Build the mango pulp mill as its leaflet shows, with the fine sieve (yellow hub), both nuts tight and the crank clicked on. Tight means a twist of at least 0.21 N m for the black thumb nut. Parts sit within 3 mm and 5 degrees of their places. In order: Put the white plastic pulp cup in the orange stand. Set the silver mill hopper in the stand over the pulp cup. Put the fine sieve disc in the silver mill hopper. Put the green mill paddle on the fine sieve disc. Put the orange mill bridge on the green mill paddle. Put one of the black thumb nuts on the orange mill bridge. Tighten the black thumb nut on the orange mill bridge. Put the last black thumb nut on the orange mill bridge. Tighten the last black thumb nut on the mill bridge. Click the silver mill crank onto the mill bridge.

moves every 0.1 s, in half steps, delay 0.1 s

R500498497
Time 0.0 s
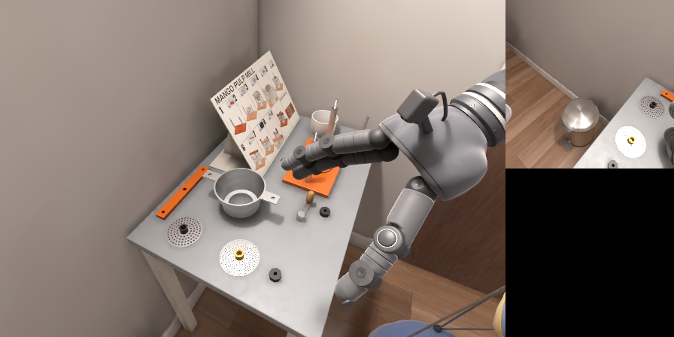C542 R520565304425565488482498598152t500408677i515590678m485590678e612471411

B499503500
B495510500
B489519500
B484528500
B480536501
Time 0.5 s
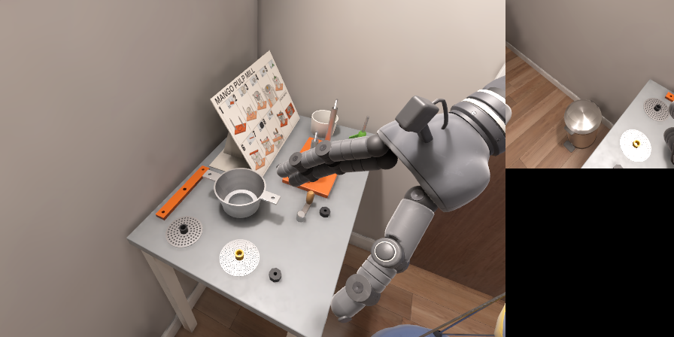C542 R517565296425564488482498598152t500408677i515590678m485590678e608471403

B476543501
B472550501
B470555500
B469557500
B468558501
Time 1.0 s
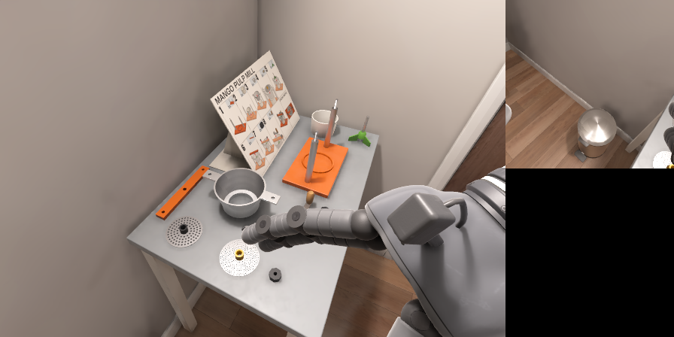C542 R505565270425565488482498598152t500408677i515590678m485590678e598471381

B468558501
B469556501
B471552501
B474547501
B478540501
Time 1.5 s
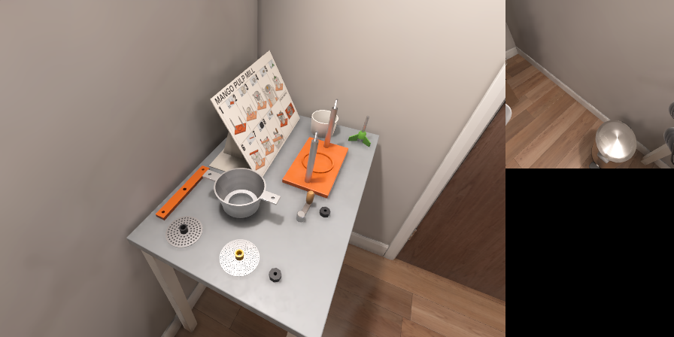C542 R490565236425565488482497598152t500408677i515590678m485590678e582471344

B482532500
B487523500
B493513500
hold
hold
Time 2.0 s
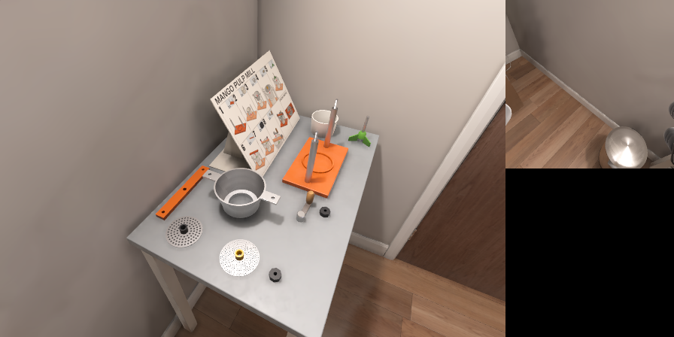C542 R485565225425565488482497598152t500408677i515590678m485590678e577472334

hold
hold
hold
hold
hold
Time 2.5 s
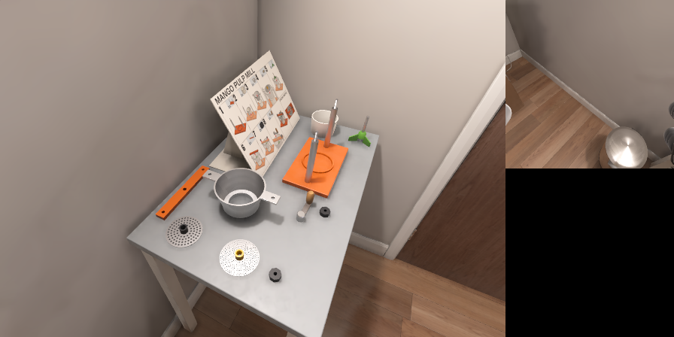C542 R486565225425565488482498598152t500408677i515590678m485590678e577471333

R507474516499502499500t500502500i500498500m500498500
R513452537499504496500t500511500i500489500m500489500
R525450570499506490500t500512500i500489500m500489500
R533460596498508486500t500510499i500490499m500490499
R536472610496510482500t500508499i500497499m500497499
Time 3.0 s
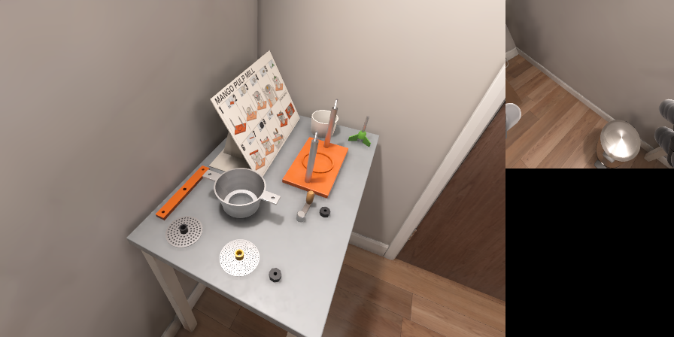C542 R490557237427568489485500599137t500419677i515579679m485579679e587469340

R535482615499512479500i500496500m500496500e592510570
R534488614501514477500t500498501e589502556
R534492611502514476500t500507503i500488502m500488502
R535496613502516476500t500501500i500499500m500499500
R535498615503518477500t500511501i500492501m500492501
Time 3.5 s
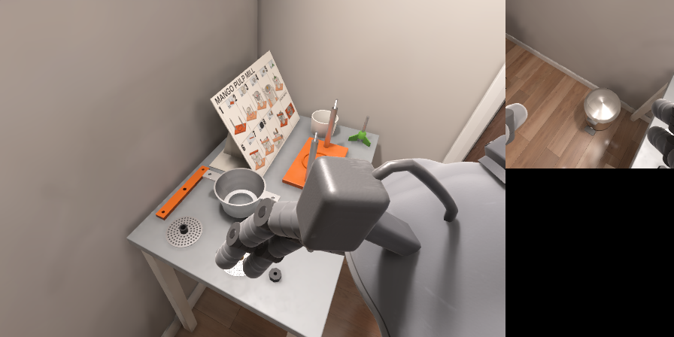C542 R501553272442582497498503600119t500428678i515569679m485569679e615471360

R535500615505520479500t500498498i500503499m500503499
R534502614506522480500t500503500i500497500m500497500e555494517
R535506613508522482500t500495499i500504499m500504499e551494513
R535508613507522485500e549500514
R537508614507524487500e561480500
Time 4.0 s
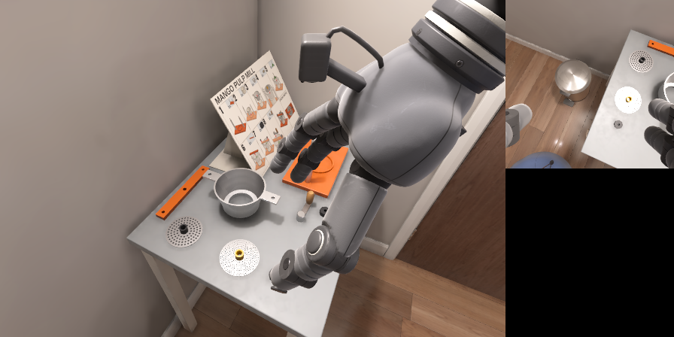C542 R512555304457590509517498598121t500427677i515571678m485571678e630472366

R538510616506524489500e570464489
R537510614506524492500e572462486
R537512614504522496500e565486499
R537512614504522499500e559512518
R537514614503522500500e556528527
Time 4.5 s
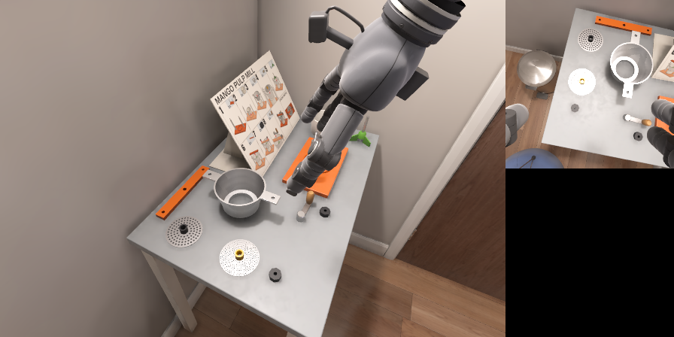C542 R521558333465592519535494593124t500426677i515572678m485572678e646465364

R537516614501522499500e553532527
R537516611503524500500e553514513
R537518611501524501500e552502503
R536516610501522501500e549512508
R537520611501522501500e543530519
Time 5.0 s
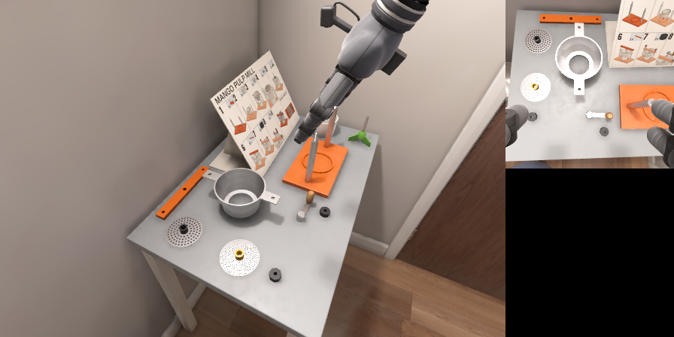C542 R533564368470592526555495583124t500426677i515572678m485572678e664471369

R537522614501522501500e540536522
R537524614500520503500e539540524
R537524611500520503500e536542524
R537524611497520503500e533542523
R535526610497520503500e529542522
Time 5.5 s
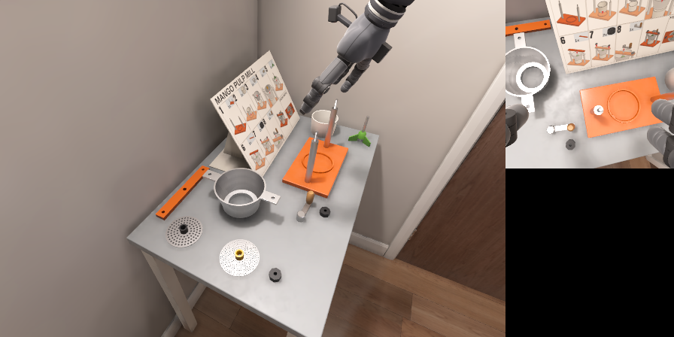C542 R544572399473592529570498571124t500426677i515572678m485572678e674481375

R536528610496520501500e522542520
R534530611496518501500e518540519
R534532611496518501500e509538519
R535534610496518498500e501536518
R533534604496516498500e494534517
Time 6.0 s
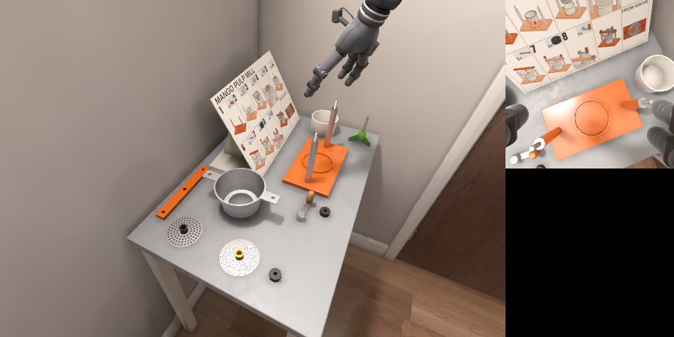C542 R554581430478594527581502558124t500426677i515572678m485572678e678490379

R530536598499516499500e490542521
R531540600499516499500e484548524
R531548603497516497500
R531556600499514496500
R529562594500512494500
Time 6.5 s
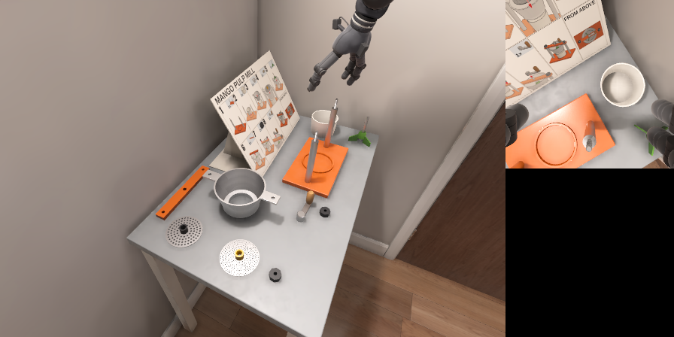C542 R563593456483595525588503547124t500426677i515572678m485572678e675498383

R525572581502512496500
R520584564503512497500
R512576538
R502558514503504500500
R499530499503502500500
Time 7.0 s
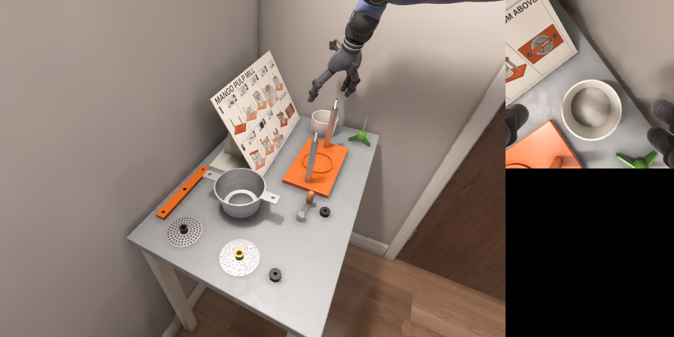C542 R569615474489596526592501539124t500426677i515572678m485572678e667511389

R497508494
hold
hold
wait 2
R499496496
R497494494
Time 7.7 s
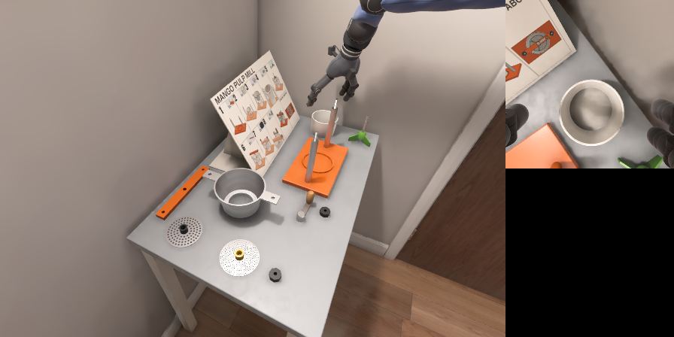C542 R568617473489596527592500538124t500426677i515572678m485572678e667512389

R497492494
hold
hold
hold
R501520499
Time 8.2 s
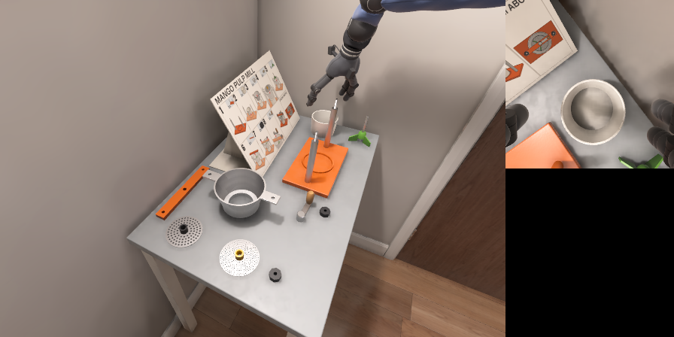C542 R568616473489596527592500538124t500426677i515572678m485572678e667512389

R503544500e493524507
R507564502
R506568500
R503566500
R501556499
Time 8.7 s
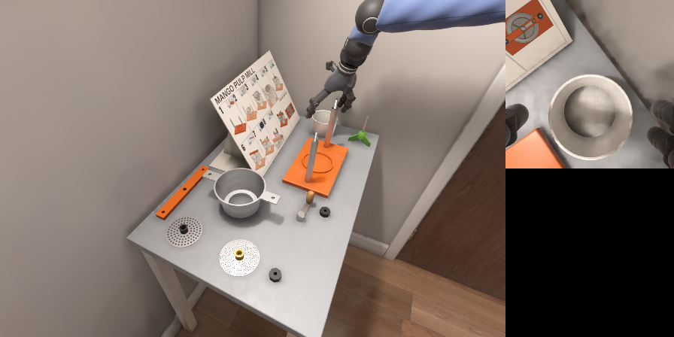C542 R569633474489596527592500538124t500426677i515572678m485572678e666520391

R500538497
R502524496
R499510496
hold
hold
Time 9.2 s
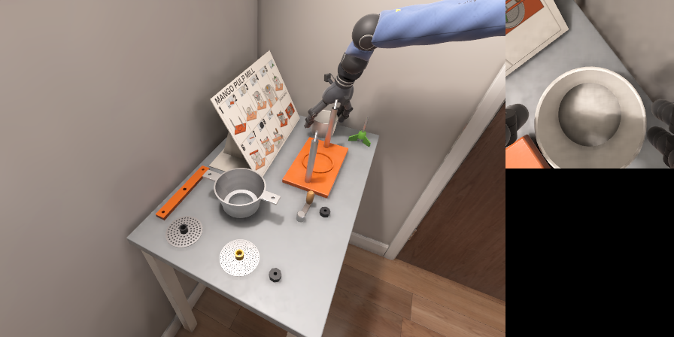C542 R569640474489596527592500538124t500426677i515572678m485572678e666523392

hold
R501496499t500507500i500495500m500495500
hold
Ri500495500m500495500
Ri500495500m500495500
Ri500495500m500495500
Rt500501500i500495500m500495500
Rt500503500i500495500m500495500
Rt500503500i500495500m500495500
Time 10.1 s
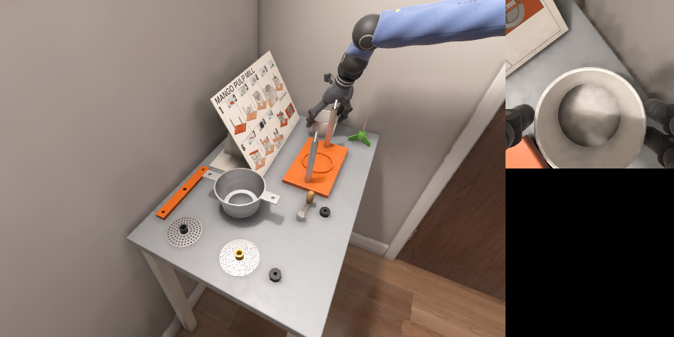C542 R569640474489596527592500538104t500434677i515561678m485561678e666523392

Rt500504500i500495500m500495500
Rt500504500i500495500m500495500
Rt500504500i500495500m500495500
Rt500504500i500495500m500495500
Rt500504500i500495500m500495500
Rt500499500i500499500m500495500
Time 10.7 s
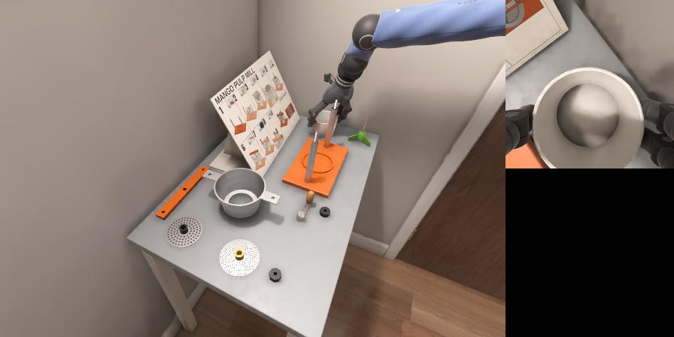C542 R569640474489596527592500538092t500440677i515554678m485554678e666523392

Rt500502500i500498500m500499500
Rt500507500i500495500m500496500
Rt500513500i500491500m500493500
Rt500513500i500490500m500491500
Rt500514499i500489499m500489499
hold
hold
R499496499
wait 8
R500476497
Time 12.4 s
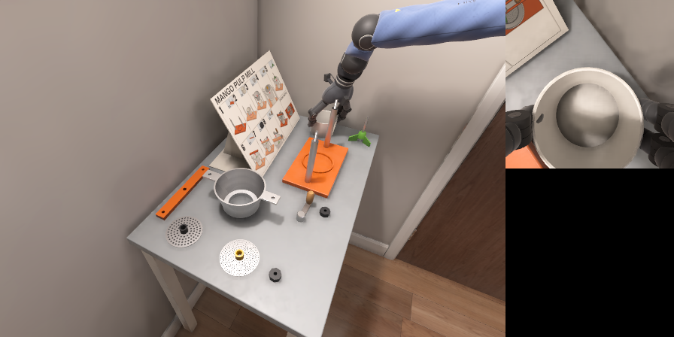C542 R569640474489596527592500538089t500441676i515553678m485552678e665523392

R499454496
R492438491501500501500
R482432484503500500500
R470422474506500503500e492462491
R458412465508502506500e496460490
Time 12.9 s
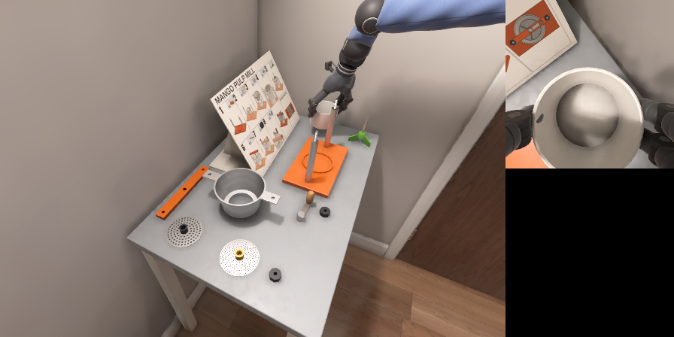C542 R565625471487595529592500538089t500441676i515553678m485552678e667515390

R457408461510502507500
R459412457510500507500
R457412452506500506500
R460416447501500504500
R462418440500502503500
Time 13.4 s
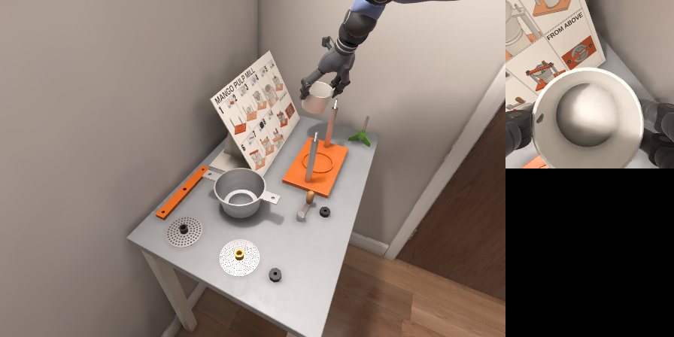C542 R554601460482592536593503538089t500441676i515553678m485552678e668504386

R468426431499502501500
R475436419496500498500e489464486
R485454409493500496500e488466487
R498478402490502493500e489476491
R512504400490502490500e493488496
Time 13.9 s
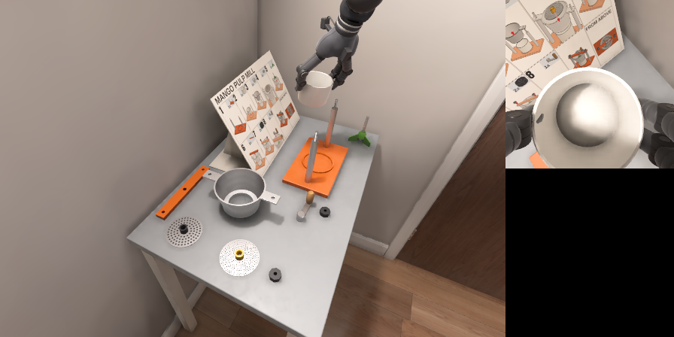C542 R548587441483593534593504537089t500441676i515553678m485552678e667496383

R526528409490502490500e501498499
R532542423492502491500e506486492
R525544451e503490494
R513538476e498508504
R506524492
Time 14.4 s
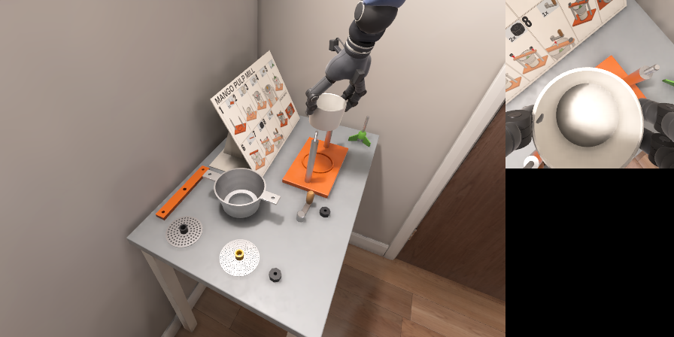C542 R554597422490595529594500535089t500441676i515553678m485552678e668492381

R503508497499500499500
hold
hold
hold
hold
R500520500
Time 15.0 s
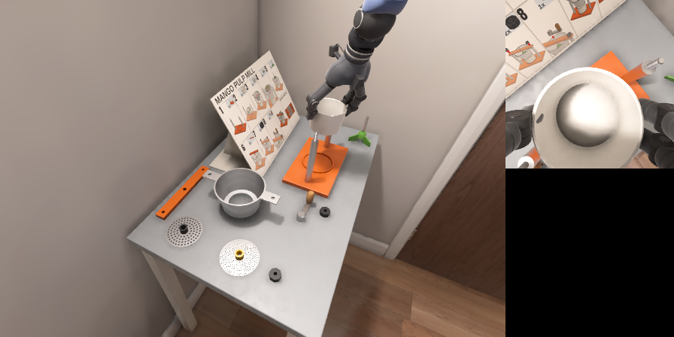C542 R555598422490595528594499535089t500441676i515553678m485552678e668492381

R503548503497500500500
R504572502
R501586499e494546520
R500594497e488548520
R499592496e488552520
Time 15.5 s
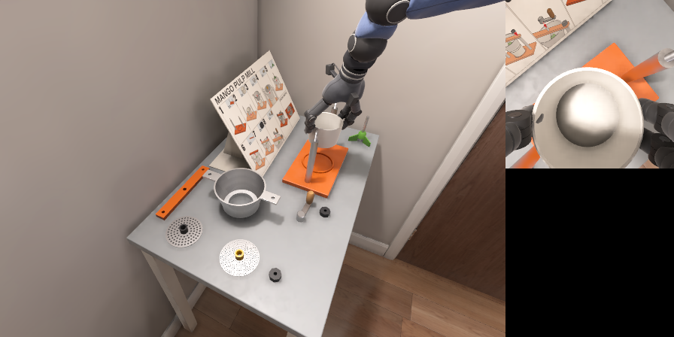C542 R555614423491596527594499535089t500441676i515553678m485552678e667500385

R499580496e490552518
R500562497e498556518
R500538497e507550516
R500520497e508540512
R500506497
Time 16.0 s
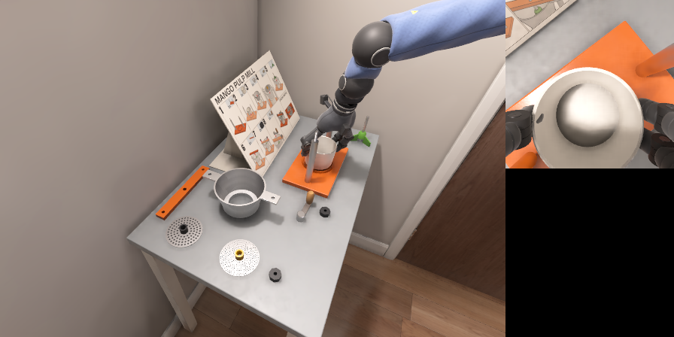C542 R555634422490596527594499535089t500441676i515553678m485552678e664513389

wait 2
Rt500510500i500492500m500492500
Rt500503500i500497500m500497500
Rt500499500i500501500m500501500
Rt500498500i500502500m500502500
Rt500497500i500503500m500503500
Rt500496500i500504500m500504500
Rt500495500i500507500m500509500
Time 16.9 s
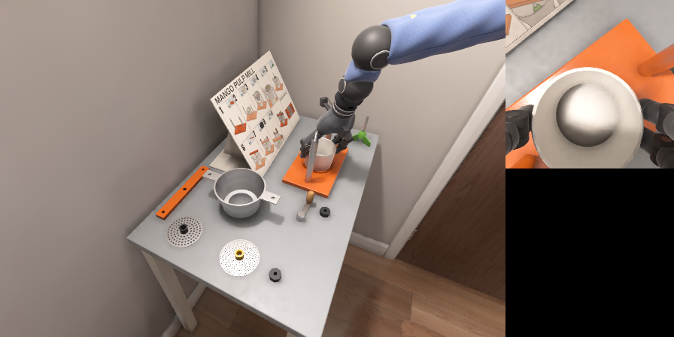C542 R555635422490596527594500535095t500438676i515556678m485555678e665515390

Rt500498500m500507500
Ri500504500
Rt500501500
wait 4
R500466497t500492500i500508500m500508500
R500436497t500488500i500517500m500517500
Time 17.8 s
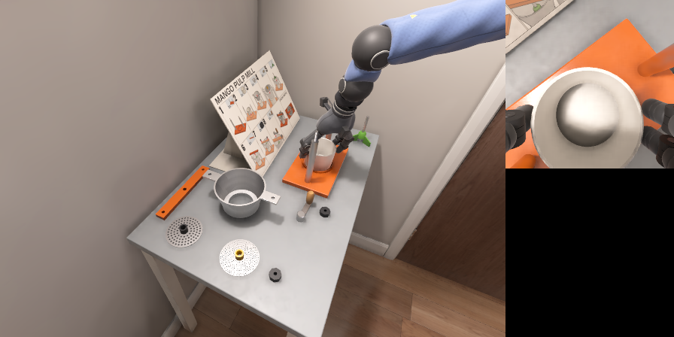C542 R555635422490596527594500535104t500436676i515562678m485562678e665515390

R500416497t500477500i500523500m500523500
R500414497t500479500i500520500m500520500
R499410499t500485500e506460486
R499412499t500495500e505458485
R499410499i500501500m500501500e503462486
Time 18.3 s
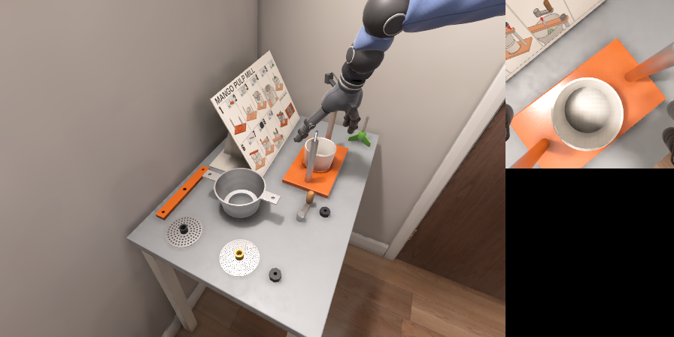C542 R555612423490596527594500535152t500408677i515590678m485590678e669503386

R499410493500502500500e502460484
R491410473499512501500e488434473
R479412451494526503500e470424465
R452426432493540507500e443424463
R426450422493550510500e423446471
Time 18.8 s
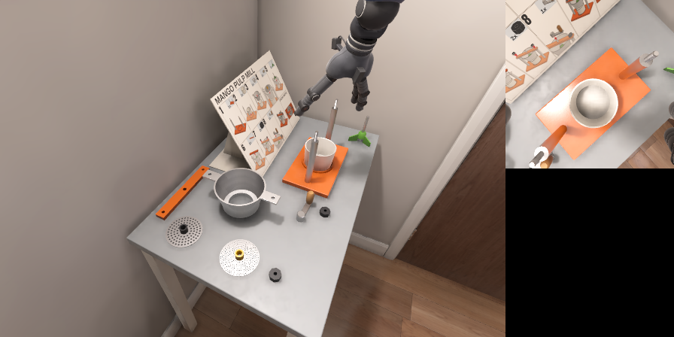C542 R552589416491596526598504522152t500408677i515590678m485590678e663485378

R407474420493558513500e406476485
R399496425490562515500e396478480
R394510429488566514500e385486477
R394518432487570510500e375510481
R394532438489570505500e365532485
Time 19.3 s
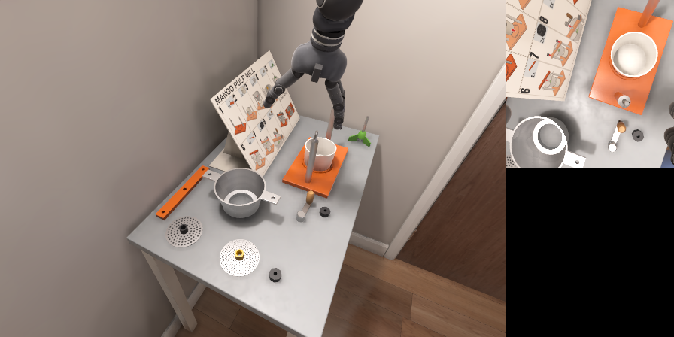C542 R528586398493597524594514470152t500408677i515590678m485590678e641478372

R395542445490568501500e356544482
R405550452492562494500e349550472
R413556461492556486500
R423562468495548483500
R433570476499540484500e358562444
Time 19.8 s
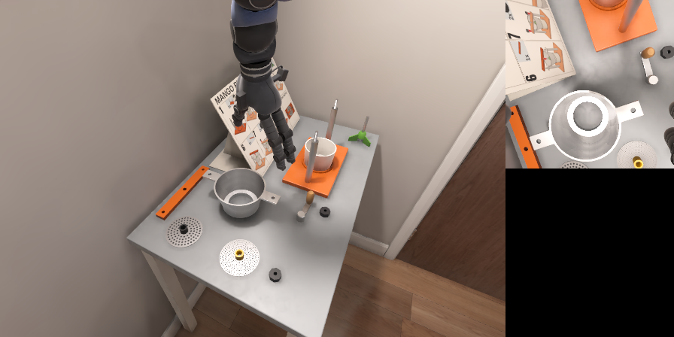C542 R502598384509599514559506420152t500408677i515590678m485590678e601489365

R447570485500532486500e378552439
R466560491500520492500e416536453
R485546495503508497500e457522475
R499520499503502500500e485508490
R501504499e493504496
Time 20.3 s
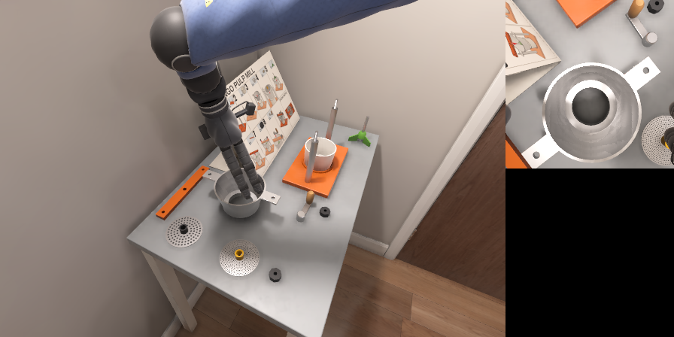C542 R490617380523597509537500407152t500408677i515590678m485590678e574500352

hold
hold
R500522494e492506494
R504548493e489514497
R506562494e490532507
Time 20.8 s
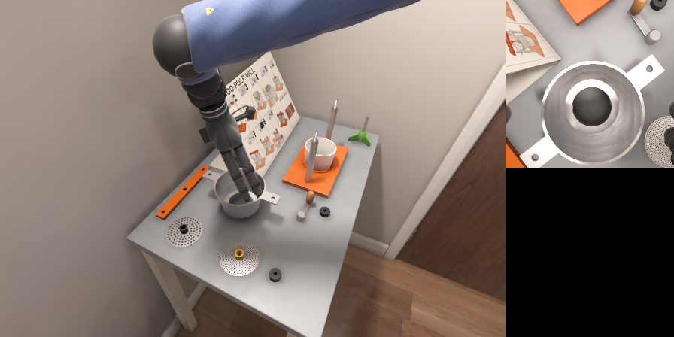C542 R490620380523597509537500407152t500408677i515590678m485590678e573500351

R504562496e491542514
R502552496e491540511
R500532497e493530507
R500512497e494518503
Re497508500
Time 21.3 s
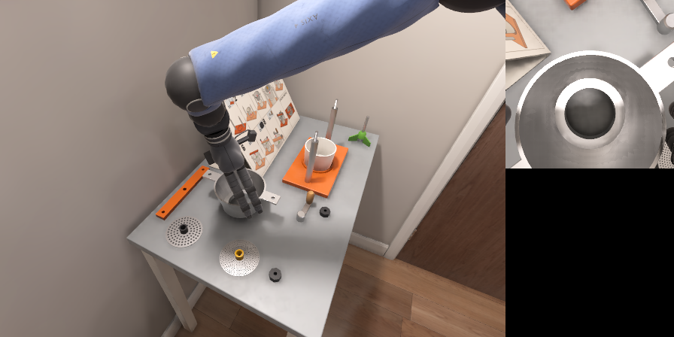C542 R491633380523597509537500407152t500408677i515590678m485590678e572506354

R500498497
R500498497
hold
hold
Rt500505500i500495500m500495500
hold
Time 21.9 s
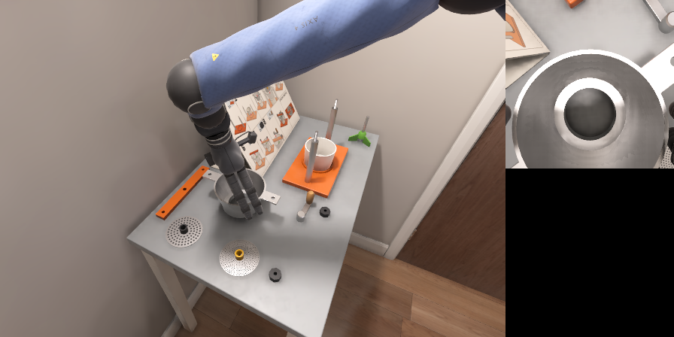C542 R491634379523597509537500407152t500409677i515589678m485589678e572506354

Ri500496500m500496500
Rt500503499i500496499m500496499
Rt500504500i500496500m500496500
Ri500496500m500496500
Rt500504500i500495500m500495500
hold
Rt500503500i500496500m500496500
Rt500501500i500501500m500501500
Rt500503501i500497501m500497501
R500496497500502500500t500508503i500493502m500493502
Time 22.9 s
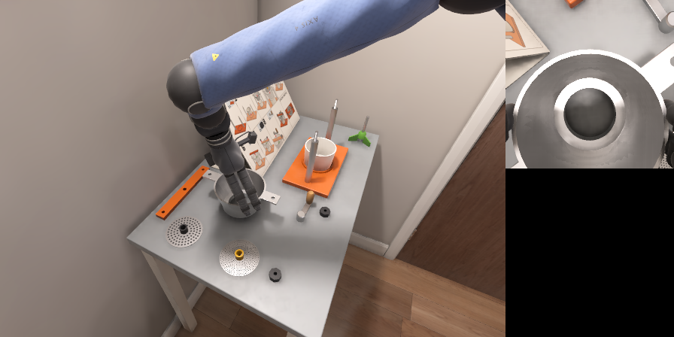C542 R491634379522597509537500407136t500419677i515578678m485578678e572506354

R500498497t500512503i500489502m500489502
Rm500491502
Rt500512502i500490501m500490501
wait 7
R503498497
hold
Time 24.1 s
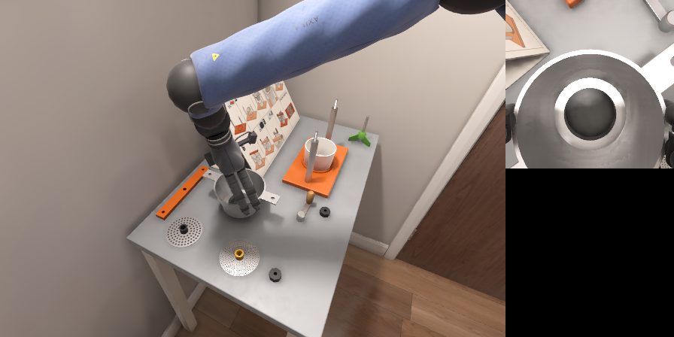C542 R491634379522597509536501407133t500420677i515576678m485575678e573506354

hold
R500498497
R500494497
R500476497
R501454499499498501500
R507434504500492506500
R515422510501486510500e544444508
